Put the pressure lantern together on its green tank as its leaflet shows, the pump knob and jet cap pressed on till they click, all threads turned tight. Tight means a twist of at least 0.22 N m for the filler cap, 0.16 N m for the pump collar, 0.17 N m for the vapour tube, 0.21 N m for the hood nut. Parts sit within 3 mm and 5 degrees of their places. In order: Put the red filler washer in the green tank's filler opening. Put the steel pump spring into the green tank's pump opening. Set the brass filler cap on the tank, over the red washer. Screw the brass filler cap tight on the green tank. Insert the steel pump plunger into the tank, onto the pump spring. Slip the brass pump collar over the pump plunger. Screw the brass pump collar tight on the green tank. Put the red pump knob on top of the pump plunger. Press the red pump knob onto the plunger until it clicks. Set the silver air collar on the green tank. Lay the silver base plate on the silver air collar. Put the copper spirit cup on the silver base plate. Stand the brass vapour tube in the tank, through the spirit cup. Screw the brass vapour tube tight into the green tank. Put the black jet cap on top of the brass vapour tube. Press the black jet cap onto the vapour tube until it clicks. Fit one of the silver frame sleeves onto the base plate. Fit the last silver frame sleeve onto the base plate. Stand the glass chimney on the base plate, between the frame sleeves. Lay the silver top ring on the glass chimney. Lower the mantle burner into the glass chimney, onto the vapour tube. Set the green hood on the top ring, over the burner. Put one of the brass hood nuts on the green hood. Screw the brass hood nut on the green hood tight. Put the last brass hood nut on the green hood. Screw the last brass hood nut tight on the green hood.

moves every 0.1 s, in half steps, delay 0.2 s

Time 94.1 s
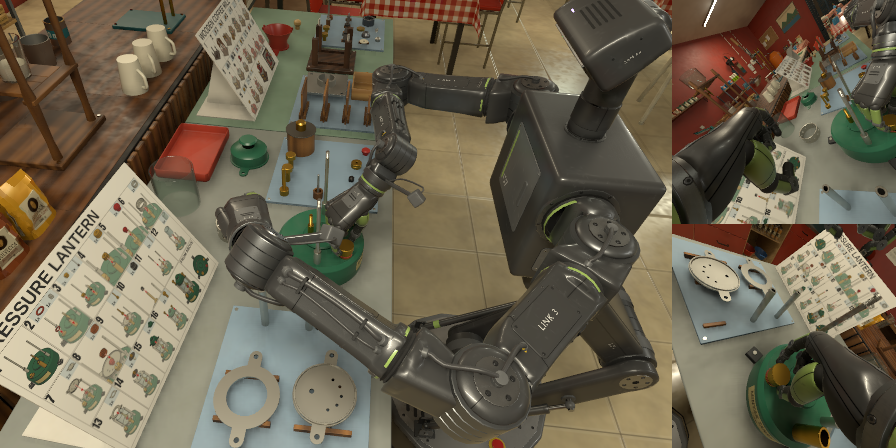C545 R511679414498600500414498449016t506525624i523567625m507545570r490541562l479540556e538634504 L471639381488593536529538412028t516483607i516424608m506456574r490460566l479461559e545620307

Rt504498500i498502500
Rt502495500i500505500
Rt499496500i502504500
Rt492498500i507501500
Rt485503500i514497500
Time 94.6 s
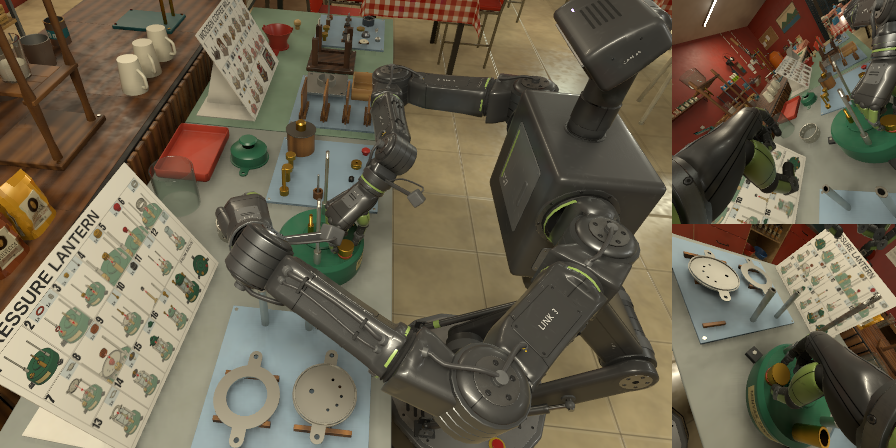C545 R511679414498600500414498449022t515522624i515571625m507545570r490541562l479540556e538634504 L471639381488593536529538412028t516483607i516424608m506456574r490460566l479461559e545620307

Rt483508500i517492500
Rt488510500i512491500
Rt497510499i503491499
Rt506512499i495489498
Rt510513499i492488497
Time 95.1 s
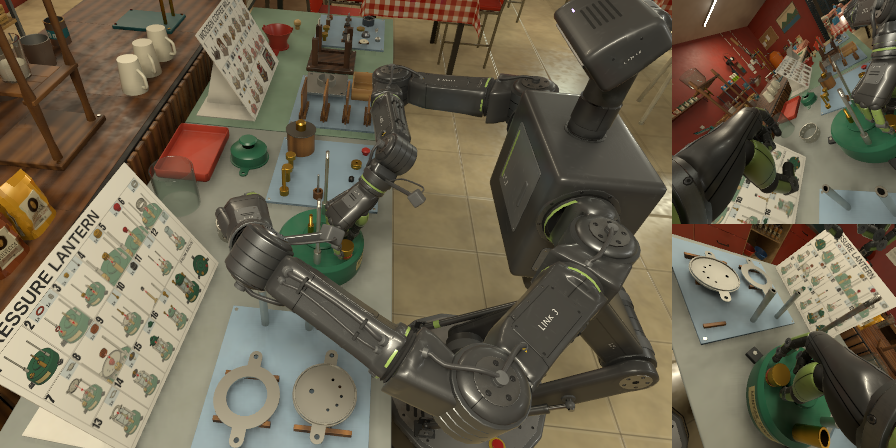C545 R511679414498600500414498449015t496526625i534566625m507545570r490541562l479540556e538634504 L471639381488593536529538412028t516483607i516424608m506456574r490460566l479461559e544620307

Rt511507500i494491497
Ri494492497
Rt511506499i493492497
Rt512507499i492492497
Rt513507498i491492497
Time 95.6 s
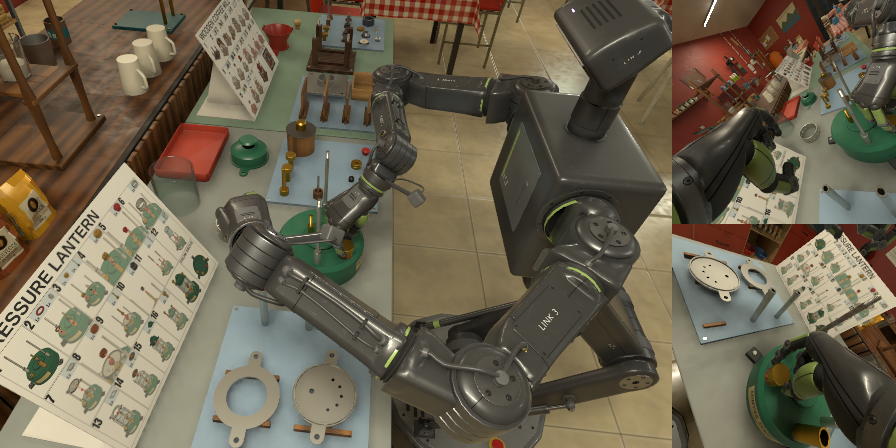C545 R511679414498600500414498449007t499531624i531562625m507545570r490541562l479540556e538634504 L471639381488593536529538412028t516483607i516424608m506456574r490460566l479461559e544620307

Rt514508497i492491496
Rt514510497i492490496
Rt513512497i494489496
Ri495489497
Rt504500500i496501500
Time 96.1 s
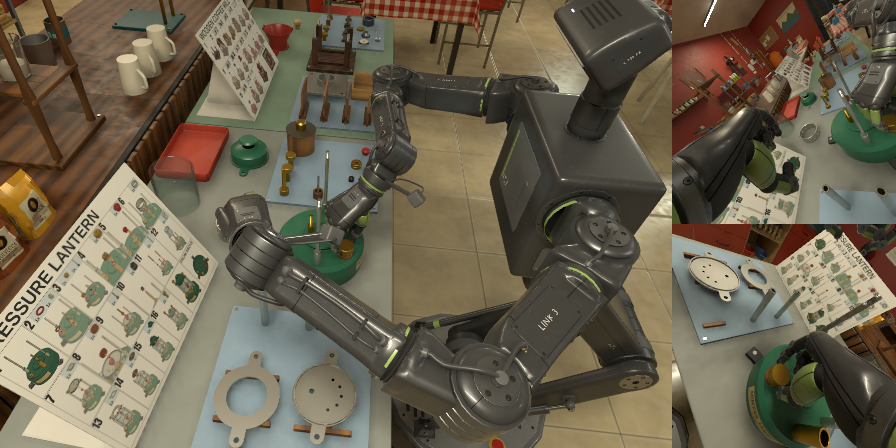C545 R511679414498600500414498449016t507525624i523567625m507545570r490541562l479540556e538634504 L471639381488593536529538412028t516483607i516424608m506456574r490460566l479461559e544620307

Rt502496500i498504500
Rt501496500i500505500
Rt496497500i505503500
Rt488501500i512499500
Rt483506500i517494500
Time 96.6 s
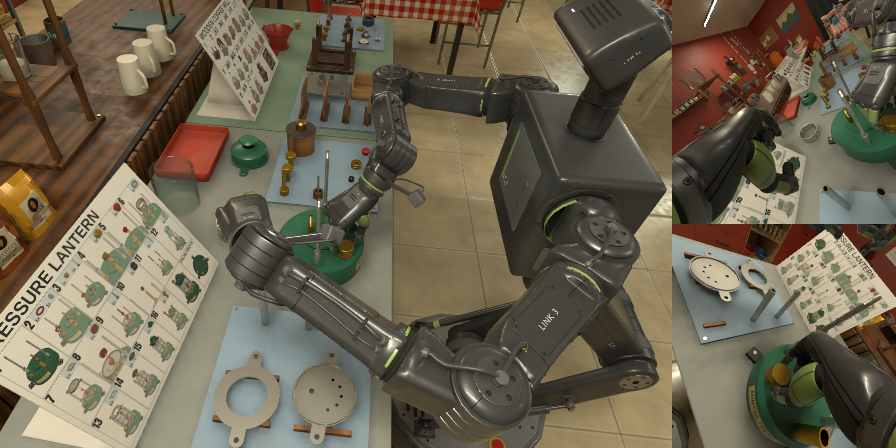C545 R511679414498600500414498449023t514520624i515572625m507545570r490541562l479540556e538634504 L471639381488593536529538412028t516483607i516424608m506456574r490460566l479461559e545620307

R502500502t484509500i514491500
Rt493510499i506491499
Rt503512499i498489498
Rt509513499i493488497
Rt512508500
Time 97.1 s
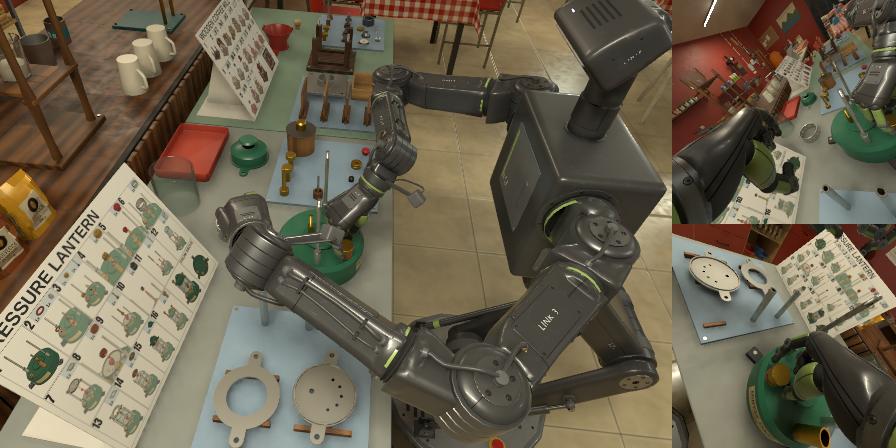C545 R511679414498600500414498449015t495526624i534566625m507545570r490541562l479540556e538634504 L471639381488593536529538412028t516483607i516424608m506456574r490460566l479461559e544620307

hold
Rt511506500i494492497
Rt512506499i493492497
Rt513507498i492492496
Rt514508498i491492497
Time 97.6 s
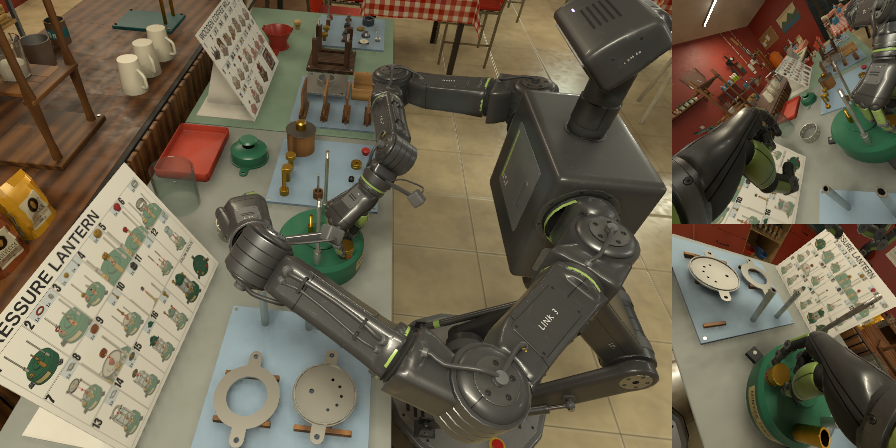C545 R511679414498600500414498449008t499531624i531562625m507545570r490541562l479540556e538634504 L471639381488593536529538412028t516483607i516424608m506456574r490460566l479461559e544620307

Rt514509498i491491497
Rt513511497i492490497
Rt512512497i495489497
Rt506499500i496501500
Rt503498500i498503500
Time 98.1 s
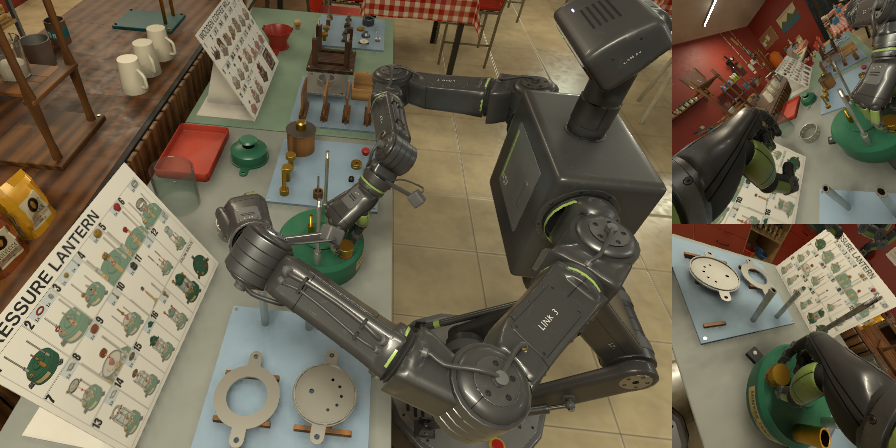C545 R511680414498600500414498449017t508525624i520567625m507545570r490541562l479540556e538634504 L471639381488593536529538412028t516483607i516424608m506456574r490460566l479461559e545620307

Rt501496499i499505499
Rt498497499i502503499
Rt491499500i509501500
Rt484504500i515496500
Rt483508500i516492500
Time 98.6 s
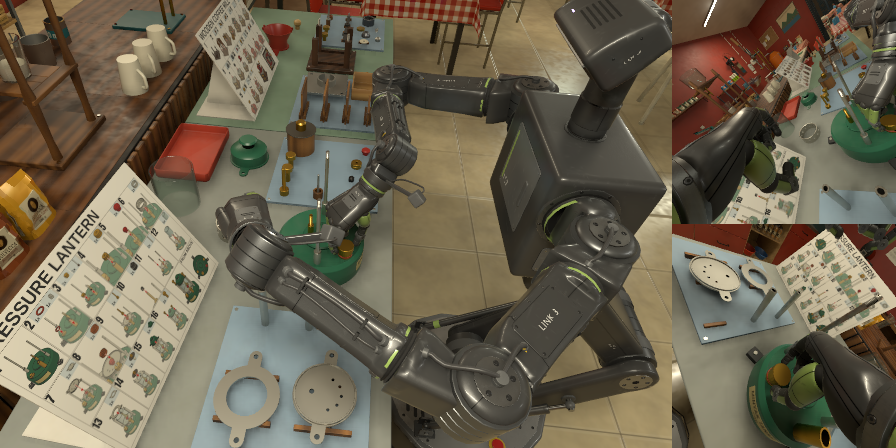C545 R511680414498600500414498449024t514520624i516573625m507545570r490541562l479540556e538634504 L471639381488593536529538412028t516483607i516424608m506456574r490460566l479461559e545620307

Rt490510500i510491500
Rt499511500i501490499
Rt507512500i494488498
Rt510512499i492488497
Rt511507500i494491498
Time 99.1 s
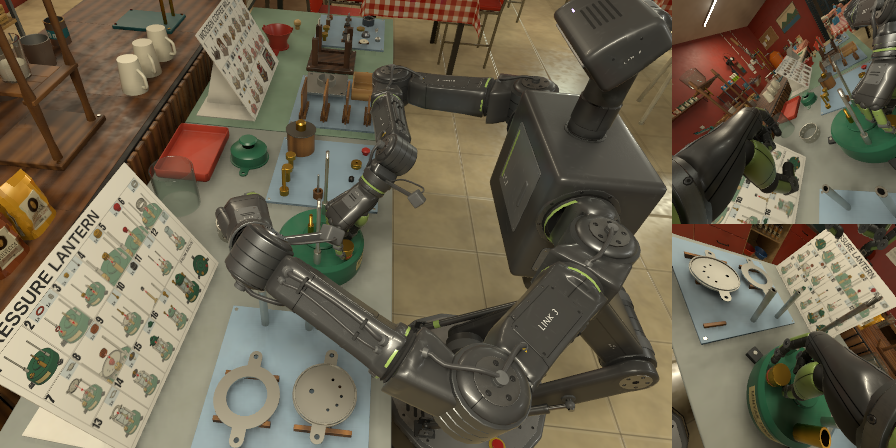C545 R511680414498600500414498449009t496530624i534563625m507545570r490541562l479540556e538634504 L471639381488593536529538412028t516483607i516424608m506456574r490460566l479461559e544620307

Rt512506500i494492497
Rt512507499i493492497
R502498502t512507498i492492496
Rt513508497i492492496
Rt513509497i492491496
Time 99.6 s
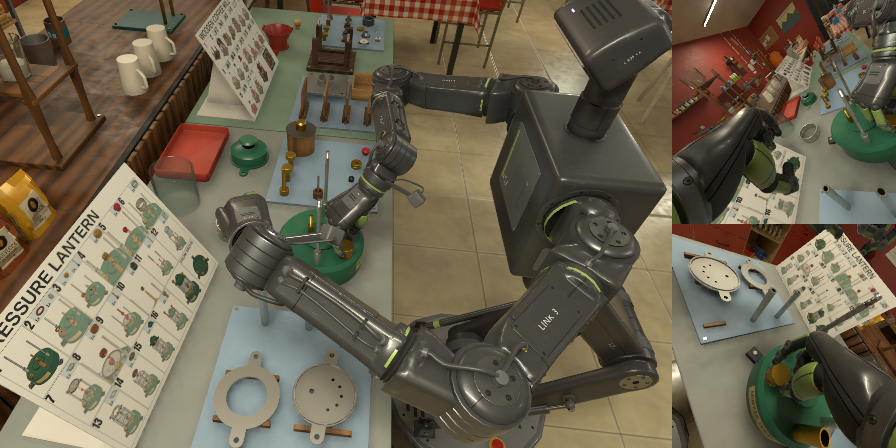C545 R511679414498600500414498449010t500529624i530563625m507545570r490541562l479540556e538634504 L471639381488593536529538412028t516483607i516424608m506456574r490460566l479461559e544620307

Rt513511497i493490497
Rt512512497i494489497
Ri496489497
Rt503498500i496502500
Rt501495500i499505500
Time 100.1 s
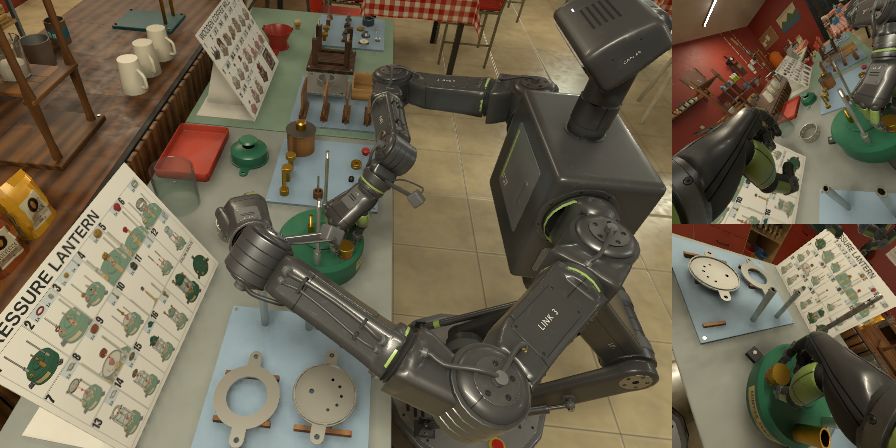C545 R511680414498600500414498449017t512524624i518568625m507545570r490541562l479540556e538634504 L471639381488593536529538412028t516483607i516424608m506456574r490460566l479461559e545620307

Rt500495500
Rt494498500i506502500
Rt487502500i513498500
Rt482508500i517493500
Rt485509500i513492500
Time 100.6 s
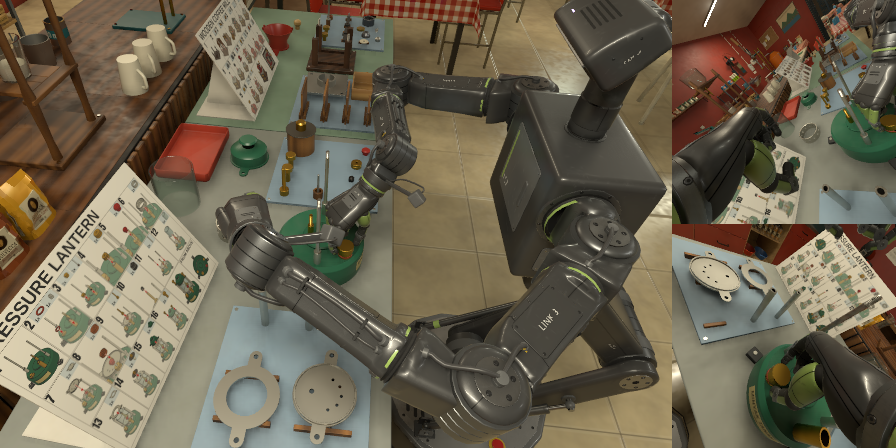C545 R511679414498600500414498449025t513519624i517573625m507545570r490541562l479540556e538634504 L471639381488593536529538412028t516483607i516424608m506456574r490460566l479461559e545620307

Rt495510499i505491499
Rt505512499i497489498
Rt510513499i492487497
Rt511507500
Rt511506500i493491497
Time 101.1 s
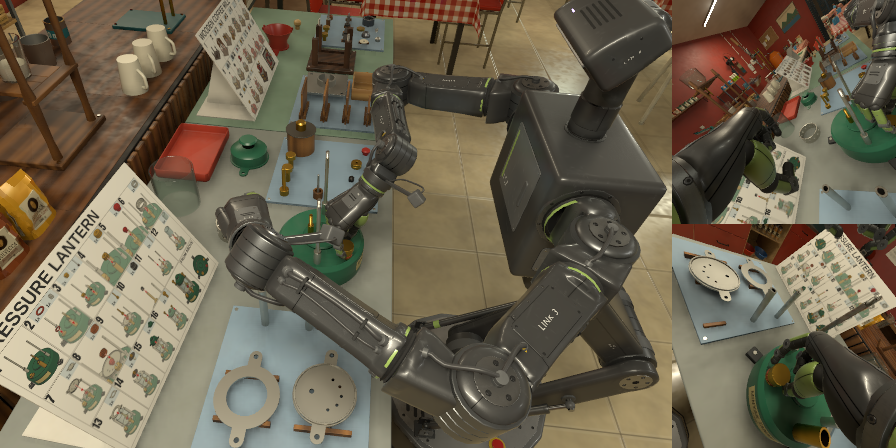C545 R511679414498600500414498449009t495530624i534563625m507545570r490541562l479540556e538634504 L471639381488593536529538412028t516483607i516424608m506456574r490460566l479461559e544620307

Rt512506500i493492497
Rt512507499i492492497
Rt513508498i492492496
Rt513509497i492491496
Rt513510497i492490496
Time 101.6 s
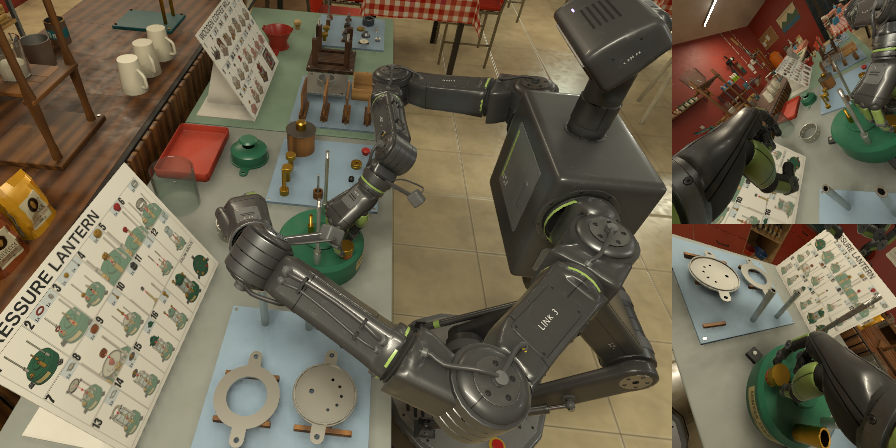C545 R511679414498600500414498449011t501528624i529564625m507545570r490541562l479540556e538634504 L471639381488593536529538412028t516483607i516424608m506456574r490460566l479461559e544620307

Rt512511497i493489497
Rt510512497i495488497
Rt504499500i497501500
Rt502497500i499503500
Rt501495500i500505500
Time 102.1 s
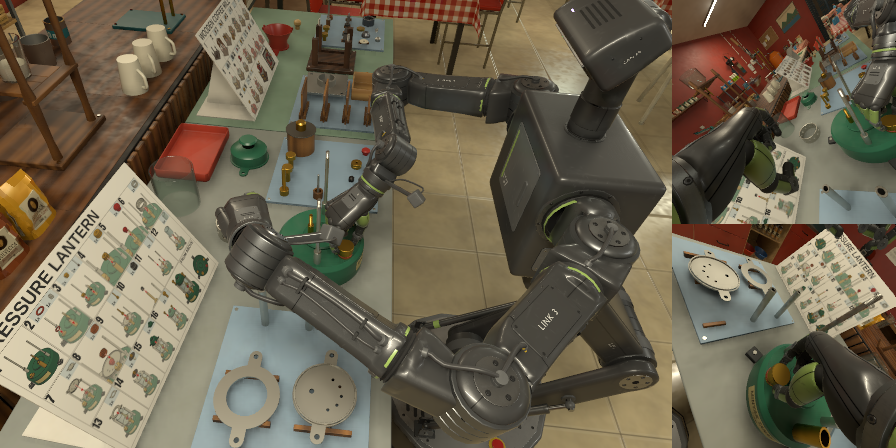C545 R511680414498600500414498449018t513524624i516569625m507545570r490541562l479540556e538634504 L471639381488593536529538412028t516483607i516424608m506456574r490460566l479461559e545620307

Rt497497500i503503500
Rt489500500i510500500
Rt483505500i516495500
Rt484509499i516492499
Rt491510499i508491499
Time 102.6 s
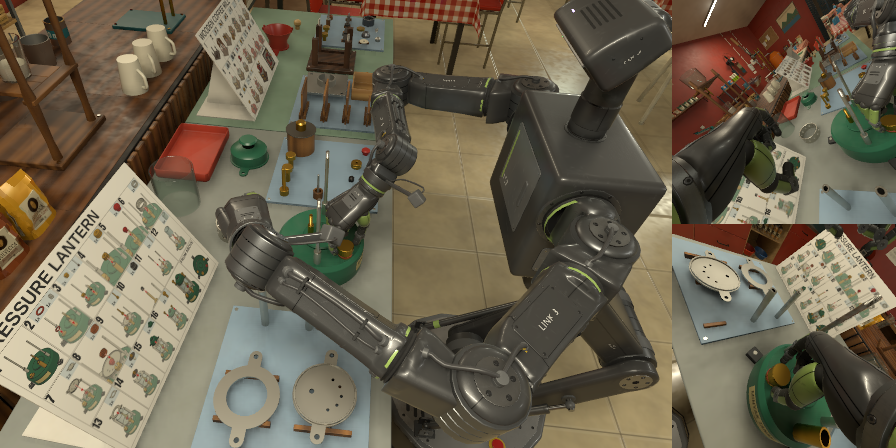C545 R511679414498600500414498449024t510519624i520573625m507545570r490541562l479540556e538634504 L471639381488593536529538412028t516483607i516424608m506456574r490460566l479461559e545620307

Rt501511500i500490499
Rt508512500i493488498
Rt510512499i492488497
Rt511507500i494491497
Rt512506500i494491497
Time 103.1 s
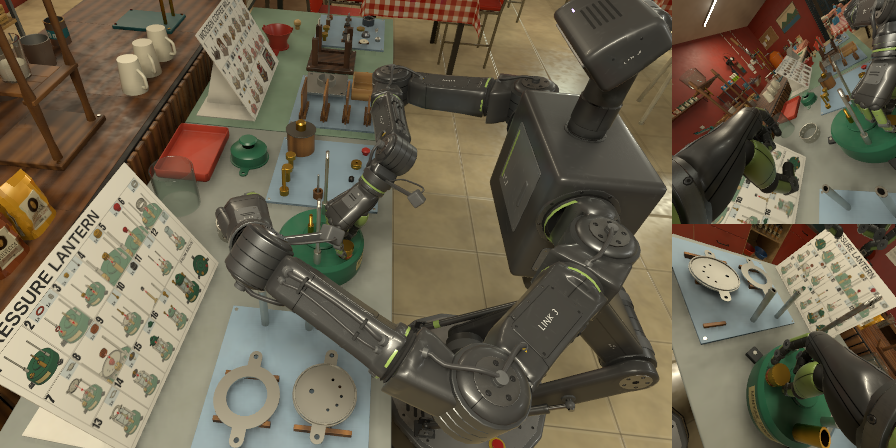C545 R511679414498600500414498449007t497532624i533562625m507545570r490541562l479540556e538634504 L471639381488593536529538412028t516483607i516424608m506456574r490460566l479461559e544620307

Rt513506499i493492497
Rt513507498i491492496
Rt514508498i491492496
Rt514509497i492490496
Rt513511497i493489497
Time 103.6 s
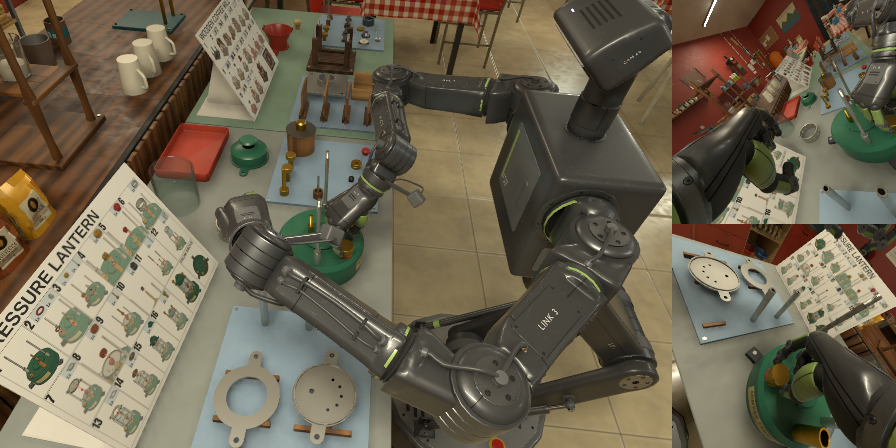C545 R511679414498600500414498449012t502528624i528565625m507545570r490541562l479540556e538634504 L471639381488593536529538412028t516483607i516424608m506456574r490460566l479461559e544620307

Rt512512497i495488497
Ri496488497
Rt503498500i498502500
Rt501495500i499505500
R502498500t499495500i502504500
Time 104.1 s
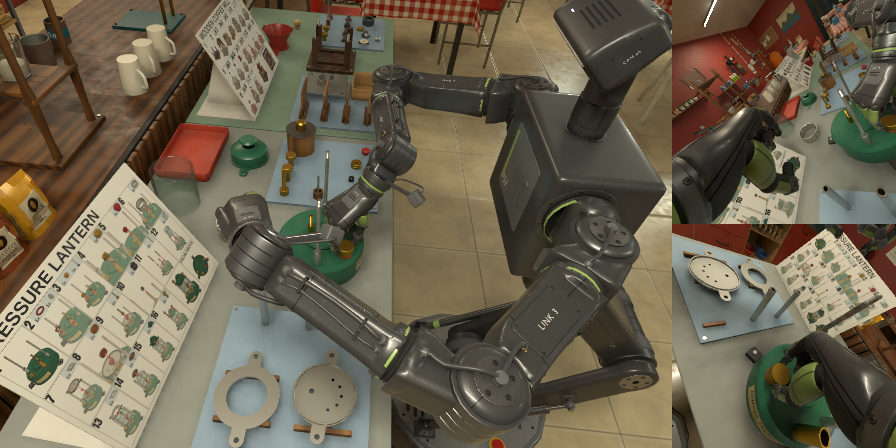C545 R511680415498600500414498449018t514524624i516569625m507545570r490541562l479540556e538634504 L471639381488593536529538412028t516483607i516424608m506456574r490460566l479461559e545620307

Rt493498500i508502500
Rt485503500i514497500
Rt482508500i516492500
Rt487510500i511491500
Rt497510499i503491499
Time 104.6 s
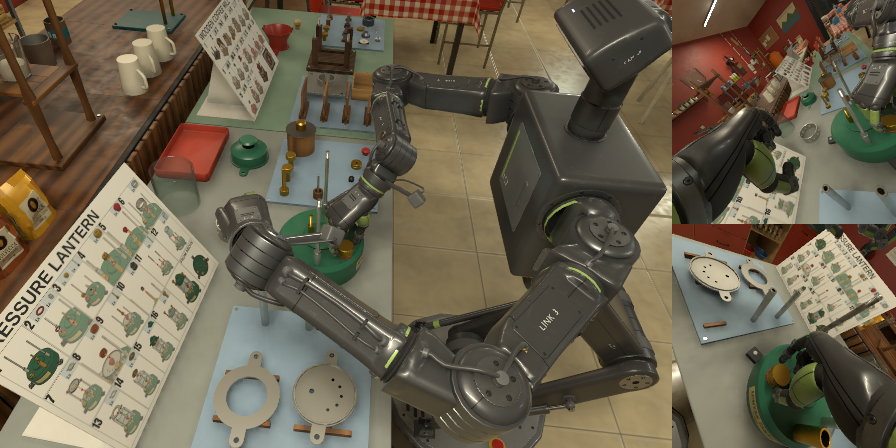C545 R511680414498600500414498449024t507520624i524573625m507545570r490541562l479540556e538634504 L471639381488593536529538412028t516483607i516424608m506456574r490460566l479461559e545620307

Rt507512499i496489498
Rt510513499i492487497
Rt511508500i493491497
Rt511507500
Rt512507499i494492496
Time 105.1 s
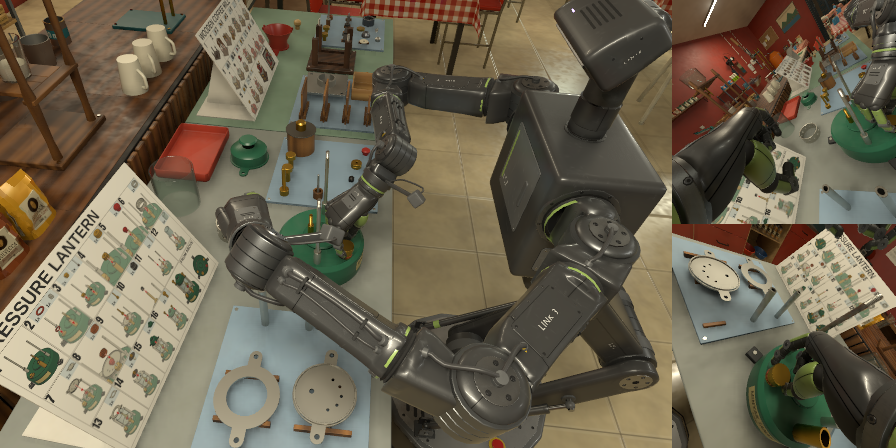C545 R511680414498600500414498449006t497532624i532561625m507545570r490541562l479540556e538634504 L471639381488593536529538412028t516483607i516424608m506456574r490460566l479461559e544620307

Rt513507499i493492497
R504498502t514507498i492492497
Rt514508498i491491497
Rt514510497i492490496
Rt513511497i493489496
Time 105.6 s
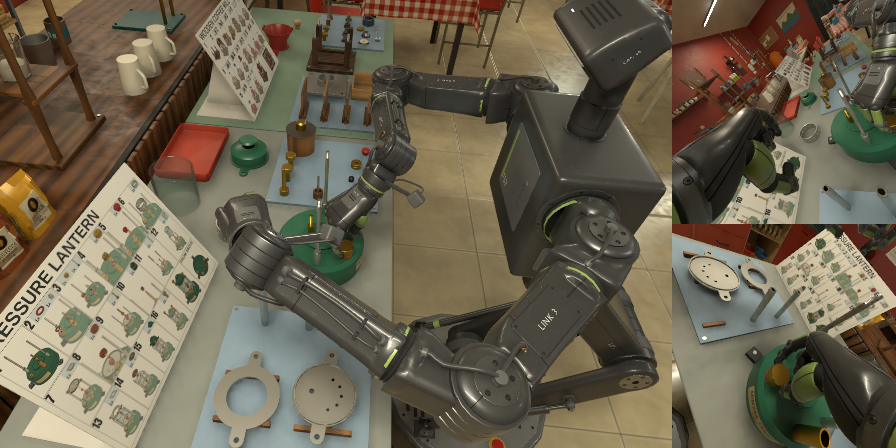C545 R511680414498600500414498449013t502527624i527565625m507545570r490541562l479540556e538634504 L471639381488593536529538412028t516483607i516424608m506456574r490460566l479461559e545620307

Rt512512497i495488497
Rt506498500i496501500
Rt505495500i499504500
Rt504495500i500505500
Rt497497500i505503500
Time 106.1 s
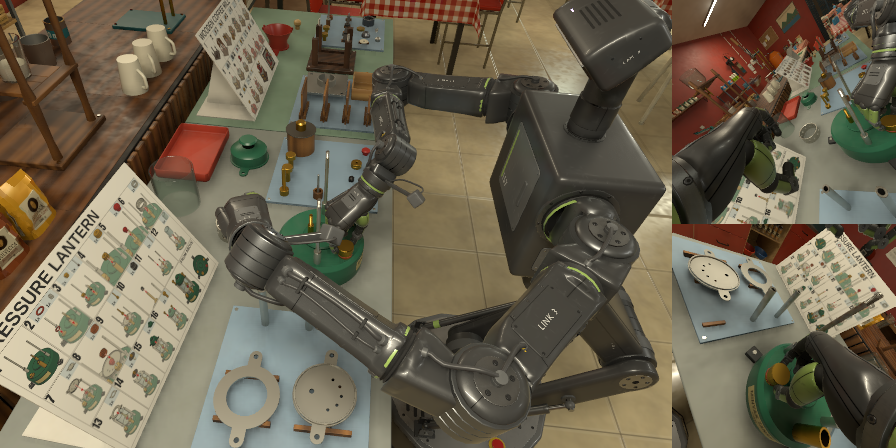C545 R511680415498600500414498449017t510524624i515568625m507545569r490541562l479540556e538634504 L471639381488593536529538412028t516483607i516424608m506456574r490460566l479461559e545620307

Rt488501500i512499500
Rt483506500i517494500
Rt484510500i514492500
Rt493510500i506491500
Rt503512499i498489498
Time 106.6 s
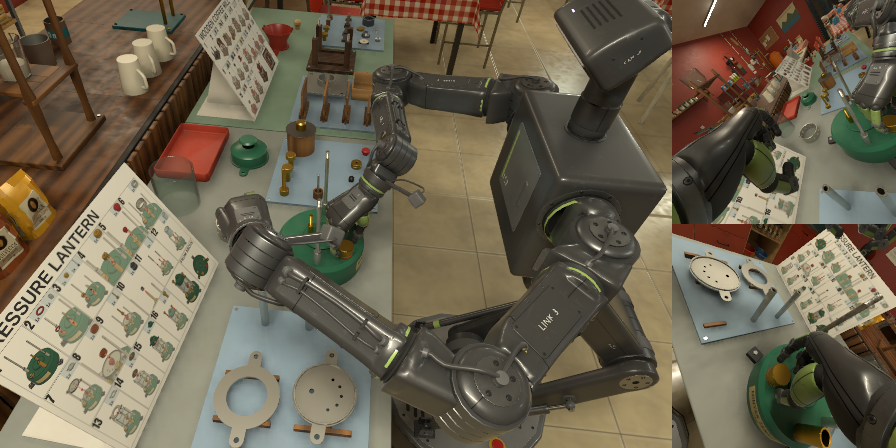C545 R511680414498600500414498449022t503521624i527571625m507545570r490541562l479540556e538634504 L471639381488593536529538412028t516483607i516424608m506456574r490460566l479461559e545620307

Rt510513499i493487497
Rt511508500i493490497
Rt511506500
Rt511506500i493492497
Rt512506499i492492497
